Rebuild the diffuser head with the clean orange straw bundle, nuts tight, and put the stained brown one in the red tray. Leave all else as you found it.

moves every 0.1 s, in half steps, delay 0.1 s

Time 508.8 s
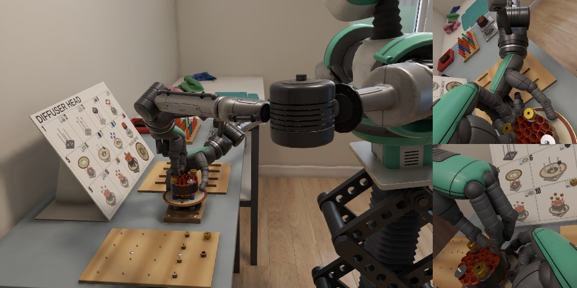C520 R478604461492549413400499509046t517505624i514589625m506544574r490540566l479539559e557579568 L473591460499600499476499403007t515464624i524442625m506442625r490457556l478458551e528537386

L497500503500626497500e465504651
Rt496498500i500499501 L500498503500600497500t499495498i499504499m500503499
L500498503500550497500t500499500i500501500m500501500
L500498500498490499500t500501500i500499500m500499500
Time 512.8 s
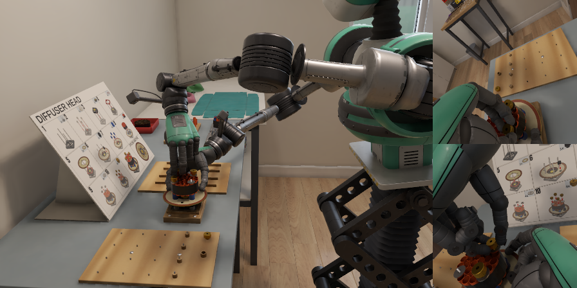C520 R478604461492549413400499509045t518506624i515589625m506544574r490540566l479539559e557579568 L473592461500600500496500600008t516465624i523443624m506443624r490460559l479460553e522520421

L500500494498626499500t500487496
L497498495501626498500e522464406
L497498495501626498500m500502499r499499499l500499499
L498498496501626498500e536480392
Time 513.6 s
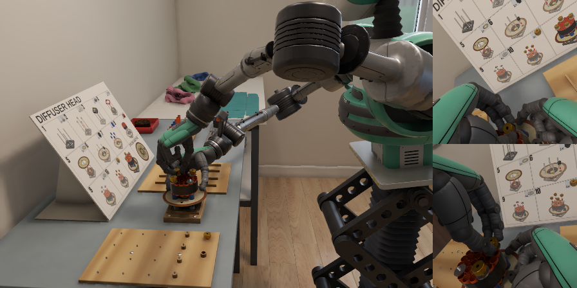C520 R478604461492549413400499509047t518505624i515589625m506544574r490540566l479539559e557579568 L473592460501600499600499496007t516464624i524441625m506443624r490458557l478459551e532513387

L497498497503590500500
Ri498499501 L496498499503580500500
Rt498500500 L496498499502574501500
L496500502502576501500e496574481
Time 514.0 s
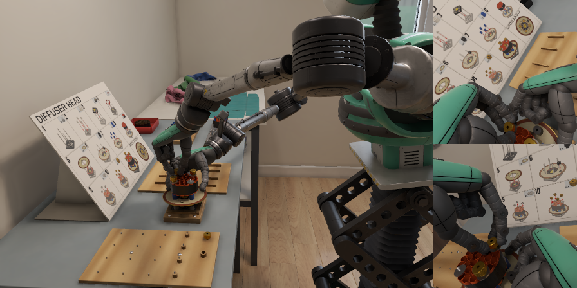C520 R478604461491549413400499509047t518504624i515589625m506544574r490540566l479539559e557579568 L473591460501600499577499436007t514463623i524440625m506443624r490457556l478458551e536518378

L497500500503580500500
Rt499501500i499499499 L498500499501584498500
L497500500500594500500t502489497i498508497m500504499
Rt499501500 L499502502500608500500
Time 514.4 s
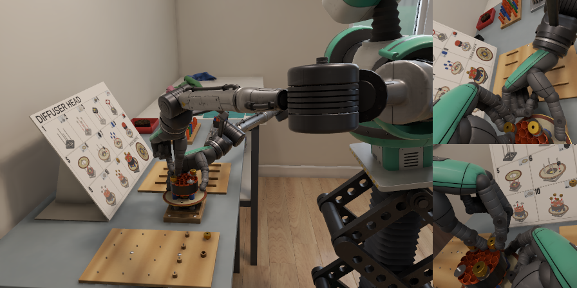C520 R478604461491549414400499510047t518504624i515588626m506544574r490540566l479539559e557580569 L473591460500600499523499403007t514463624i524441625m506443624r490457556l478458551e532533379

L499500502501618498500
Rt498501500i498500500 L499502502501624498500e453518618
L499502502500626500500t502490497
L499500502499626502500t502492497i498507497m500503498
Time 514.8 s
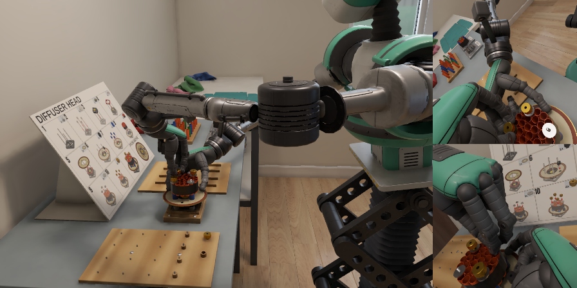C520 R478604461491549414400499510046t517505624i515588625m506544574r490540566l479539559e557579568 L472591460500600500443500418007t514464624i524441625m506443625r490457556l478458551e523538401

L502500501498592499500t501496499i499504499m500501499
L500500500497540500500t499500500i501500500m500499500
Rt499500500 L500500497497478500500t499500500i501499501m500498501e503492471
L498500496496424502500t499500500i500498500m500497501
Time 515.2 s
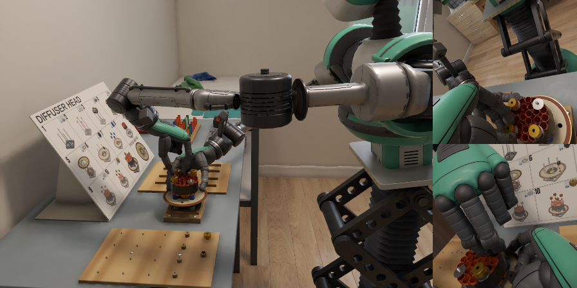C520 R478604461491549413400499509046t517505624i515588626m506544574r490540566l479539559e557579568 L473592461501600501410501455009t515466624i524441625m506443624r490457556l478458551e521539413

L498500496499392502500t500501500i499497500m500497501
L498500496499378502500t500503500i499496500m500496500e539492360
L500498497502376501500t501505500i500495500m500495500r500500503l501502502
L500498497502376501500i500497500r500502506l500502505e551474394
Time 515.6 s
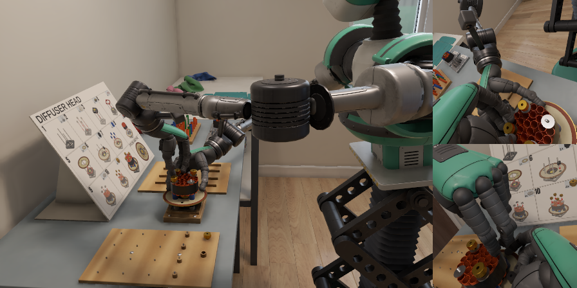C520 R478604461491549413400499509046t517505624i515589626m506544574r490540566l479539559e557580569 L472592460500600498465499406015t514468625i524437626m506439625r490457556l478459551e528537388

L500498500502386501500i500499500m501497500r500501504l500501504e549454421
Ri499501499 L500498500503402503500r500502505l500501503
L500496500503414503500r500501504l500500502
Rt500499500 L501500498502420501500r500502503e517450486
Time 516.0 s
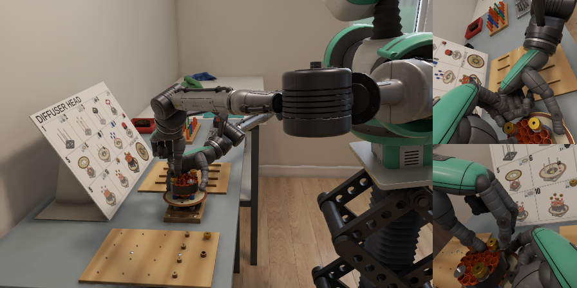C520 R478604461491549413400499509046t517505624i515589625m506544574r490540566l479539559e557579568 L472592460500600499539499408021t515471624i524435626m506436625r490459562l478461555e535528376

L500498500500422500500r500501503l501500502
L500500500500422500500r500500502l501500502e501446517
Ri498500500 L499498502500420500500
L500498500500412500500l500500502
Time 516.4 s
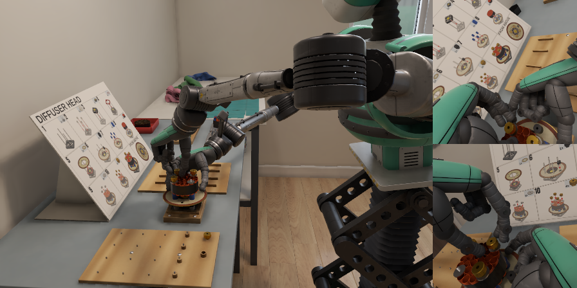C520 R478604461492549413400499509046t518505624i516589625m506544574r490540566l479539559e557579568 L472591460500600499582499443021t515471624i524435626m507436625r490460566l479461558e536518378

L500500500500402500500e474484549
L497500500499392502500e466480571
L497500500499382502500
Ri498500501 L499502502498376499500e459496604
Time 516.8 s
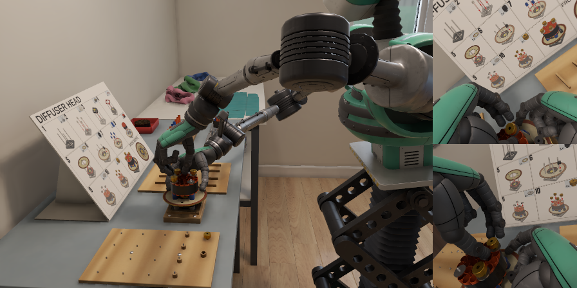C520 R478604461491549414400499509047t518505624i515589625m506544574r490540566l479539559e557579568 L473591460500600500600500500021t515471624i524435626m507436625r490460566l479461559e532515386

L500502503498374499500
L502500501498374499500
L503502503498374499500e476530600
Rt498500500 L503502503498374499500
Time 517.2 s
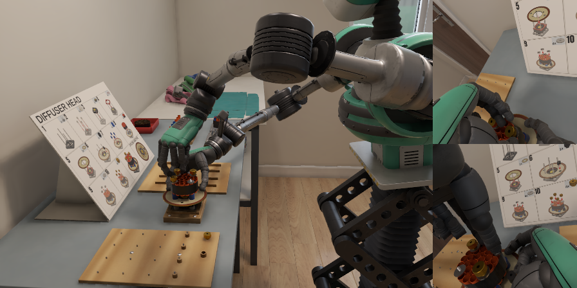C520 R478604461491549413400499509047t518505624i515589626m506544574r490540566l479539559e557579568 L472591460499600501555500584021t515472625i524435626m507436625r490460566l479461559e523518411

Rt498500500 L504506501498374499500t500498500i500502500m499500501
Ri497500499 L504506498501372498500t500494500i500506500m499503501
Rt497500500 L504504498501374498500e499542570
Rt497500500 L503502500501410498500t500494500i500505500m500505500
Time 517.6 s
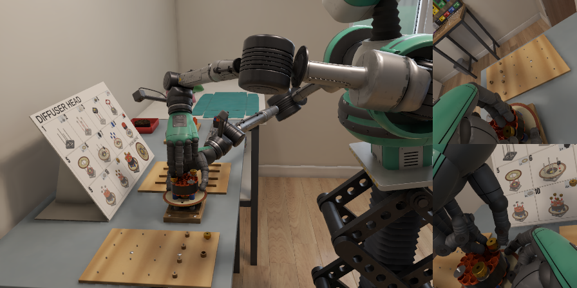C520 R478604461491549413400499509047t517504624i515589626m506544574r490540566l479539559e557580569 L473592460499600500479500598018t515470625i524437626m506437625r490460566l479461559e521526423

Rt497500500i498501499 L500498503500460500500t501496498i500501499m500501499
Rt496501500 Lt502492497i499502498m500502498r500500498l500500498
Lt501496499i500501500m500501500r500501500l501500500
hold
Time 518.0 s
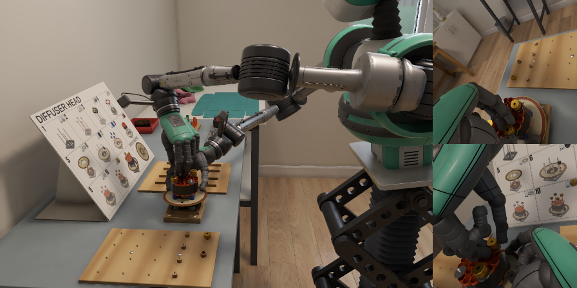C520 R478604461492549413400499509047t517504625i515589625m506544574r490540566l479539559e557579568 L473592461500600500442500582011t514467624i523442624m506441624r490460565l478461559e521530430

Rt495500500 L500500497500536500500t501492498i500503500m500502500r500500499l501500500
Ri498500500 L498500496501584498500t502486496i499505498m500504498r500500497l500500497e501456462
L498500496501616498500t502485495m500505497
Rt494501499 L498500496500624500500t501485495i499505498m500505498r500500497
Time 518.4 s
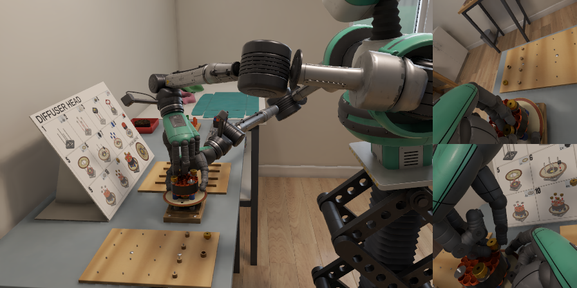C520 R478604461492549413400500509047t517504625i515589625m506544574r490540566l479539559e557579568 L473592460500600500466500594009t515467624i523443625m506442625r490460564l479461558e521526427

L498500496500626500500r500500497l501499498e512448424
Ri499500500 L498498496500626500500l501499498
L500498494500626500500r500500497l501499498e523462407
L500500494500626500500t499485495r500500497l500500498
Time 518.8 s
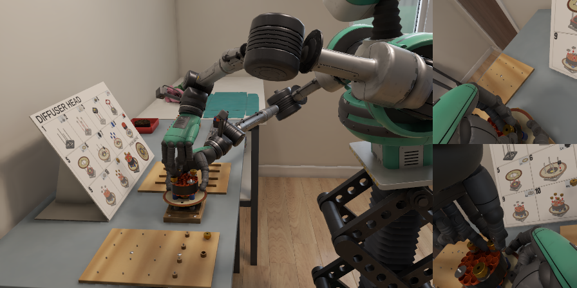C520 R478604461492549413400500509047t516505624i514590625m506544574r490540566l479539559e557579568 L473592461500600500561500579007t516466624i523444625m506443624r490460561l479460555e525514407

Ri499499501 L498500496500626500500e535486393
L498498493501624498500t497486495r500499498l500500498
Rt494500499 L500498494500618500500e540506406
Rt494500500 L498500496502610501500
